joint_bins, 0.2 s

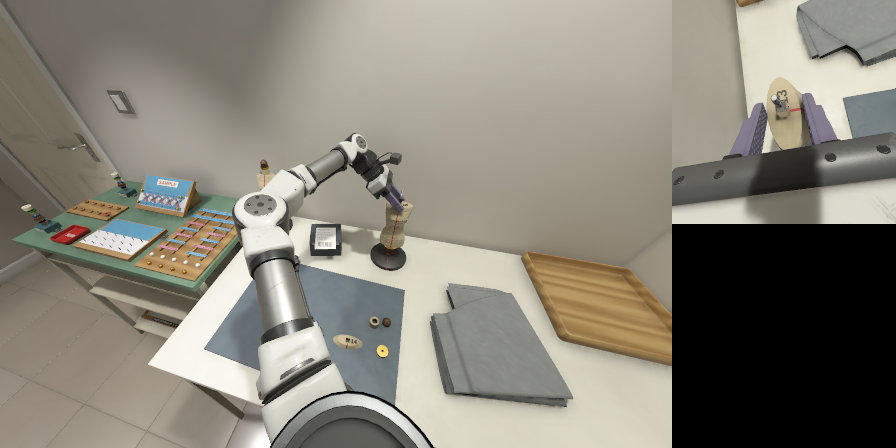R joints -38 100 94 65 36 77 75, 859 -95 253, -8 -70 -71, -99 12 0, 41. Torso joints 656. Base. Head 9 40. Camera 254 13 657, 75 12 -65, 15 -99 0

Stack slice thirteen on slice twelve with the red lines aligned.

128 128 128 128 128 128 128 120 128 128 128 128 128 128
